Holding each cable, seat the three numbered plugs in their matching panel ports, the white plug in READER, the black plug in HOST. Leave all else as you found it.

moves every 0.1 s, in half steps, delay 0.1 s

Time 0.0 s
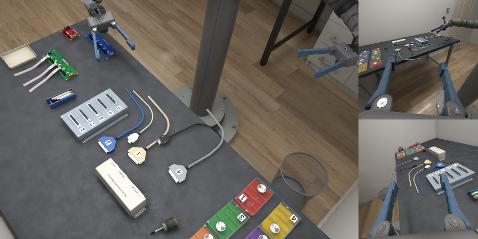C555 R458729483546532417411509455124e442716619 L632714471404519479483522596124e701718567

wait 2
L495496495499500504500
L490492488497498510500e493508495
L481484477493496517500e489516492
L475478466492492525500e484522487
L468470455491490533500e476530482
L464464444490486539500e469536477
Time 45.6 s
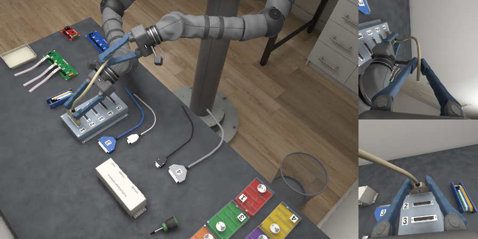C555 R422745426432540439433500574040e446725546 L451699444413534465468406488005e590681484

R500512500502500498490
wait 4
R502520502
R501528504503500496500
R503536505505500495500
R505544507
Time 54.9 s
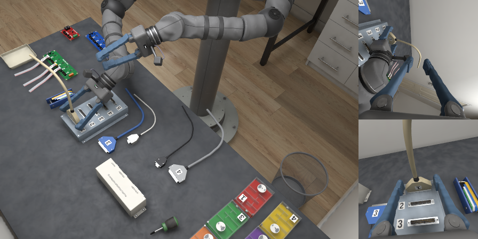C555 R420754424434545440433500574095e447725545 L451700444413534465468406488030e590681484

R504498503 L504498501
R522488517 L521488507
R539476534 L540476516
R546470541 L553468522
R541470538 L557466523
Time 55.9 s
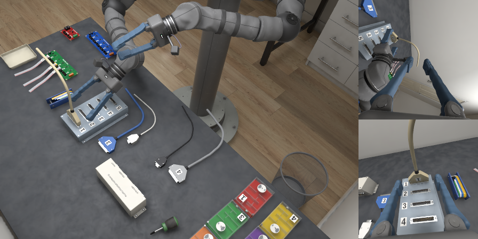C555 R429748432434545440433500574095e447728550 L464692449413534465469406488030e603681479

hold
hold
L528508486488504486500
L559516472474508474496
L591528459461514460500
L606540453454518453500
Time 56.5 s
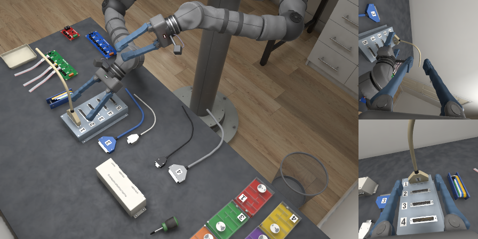C555 R429748432434545440433500574095e447728550 L468693448414537464463407494030e607678478

L612548452453520449500
R505502497 L613556450455522449500
R526504476507502491500 L610564452457522449500
R552508451515502482493 L606570453461524450500
R578508427522502475500 L604576455463524450500
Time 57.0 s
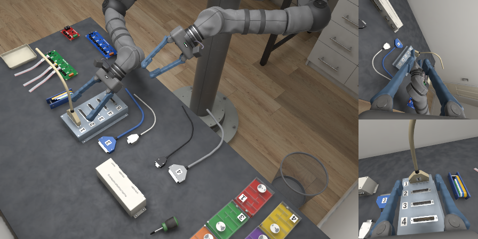C555 R430748431434546441433500575095e448728549 L490703438425552460436429529026e622664475

R592510415527500470500 L600580456467526451500
R596510413529500468500 L597586458469526453500
R593510417527500470500 L595588459470526455500
R579508431522500475500 L591592461472528455500
R563506447517500480500 L586594462476528458500
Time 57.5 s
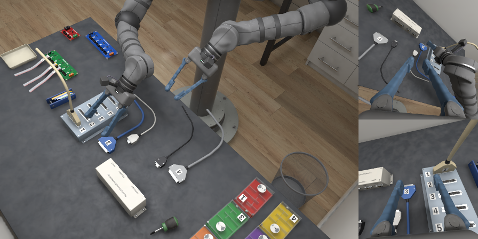C555 R447751415445568452434500575088e465726525 L511720429437566458425464555026e631658475

R537502467 L580592465480526461500
R518500485505498493500 L573586470481524465500
R507500495 L558572476484520471500
L545556482489514478500
R500500500500500500500 L528534488494508487500
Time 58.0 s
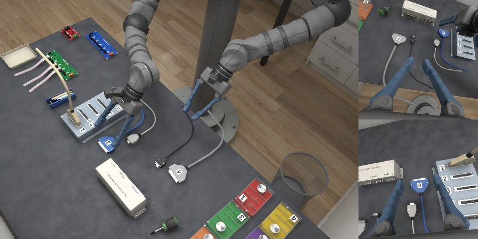C555 R455751408452577458434500575088e473721515 L527738422449575458431494572026e635659475

hold
hold
L500500500500500498500
L500500500
hold
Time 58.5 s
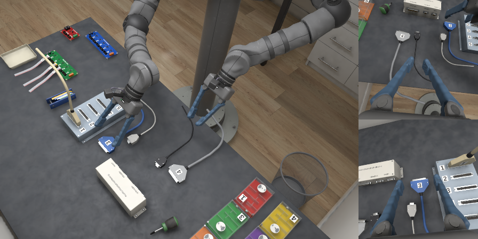C555 R455751408452577458434500575088e473721515 L531742421452577458434500575026e635660475

hold
R495518495
R489536490
R486546488
R486546488
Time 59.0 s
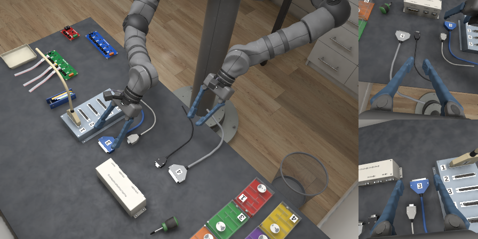C555 R454755407452577458434500575088e473721515 L531742421452577458434500575026e634660475

R491542493
R495538495
R498536500
R500532500
R502524500
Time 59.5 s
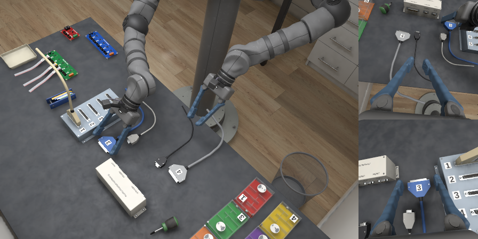C555 R452763405452577458434500575088e473721515 L531742421452577458434500575026e634660475

hold
hold
R500500500500498500460
R500500500500500500460
R500500500500500500460
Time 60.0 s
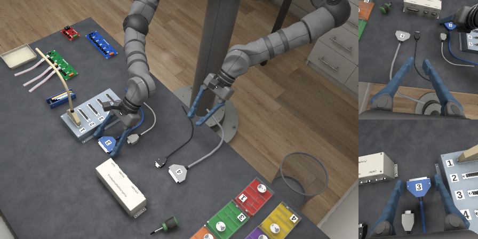C555 R453765405452577457434500575088e473721516 L531742421452577458434500575026e634660475

hold
R500500500500500500460
R498500502500500500460
R498500502500500500490
R498500500500500500490
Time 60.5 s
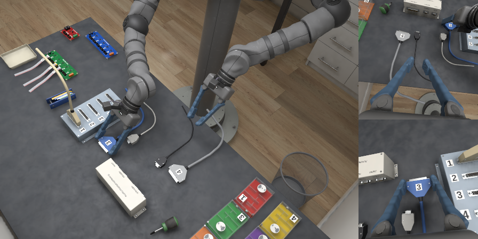C555 R453765405452577458434500575069e473721516 L531742421452577458434500575026e634660475

R500500500500500500490
hold
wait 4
R502470498
R505440497
R507410497
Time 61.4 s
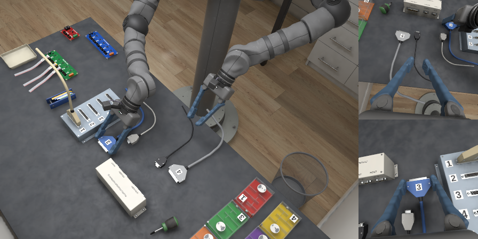C555 R453763405452577457434500575069e473721516 L531742421452577458434500575026e634660475

R513406496
R539424485500498500500
R567452473500494500500
R596486466502492500500
R609508460500490500500
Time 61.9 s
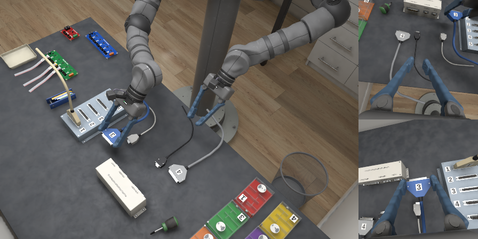C555 R460748403453577456432500574069e475718512 L531742421452577458434500575026e634660475

R607520461500490500500
R592524465500492500500
R564532477500494500500
R538542487
R519552495
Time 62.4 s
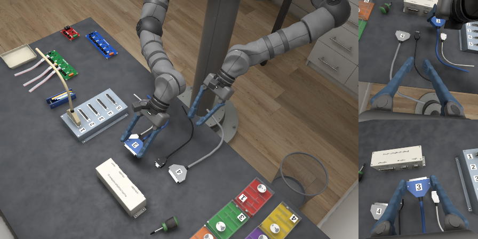C555 R479753396455577454428500570069e487716506 L531742421452577458434500575026e634660475

R510554498
R509556497
R507550497
R504536499
hold
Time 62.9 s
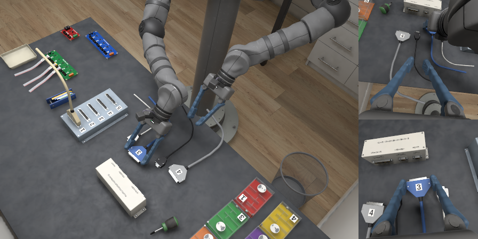C555 R481764395455577454428500570069e489717506 L531742421452577458434500575026e634660475

hold
hold
hold
R500500500500500500517
hold
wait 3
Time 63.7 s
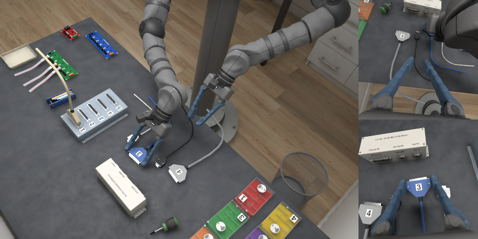C555 R481765395455577454428500569069e489717506 L531742421452577458434500575026e634660475

hold
R500496500
R500476500
R500454500
R500444500
